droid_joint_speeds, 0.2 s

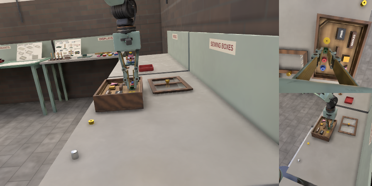R joints 34 40 95 0 45 147, 705 -459 81, 0 0 -100, 1 100 0, 20. Torso joints 22. Base. Camera -211 -519 328, 95 3 -31, 0 -100 -9

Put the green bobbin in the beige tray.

[0.00, 0.02, 0.01, 0.00, -0.02, 0.00, 0.94, 0.000, 0.000, 0.000, 0.00]
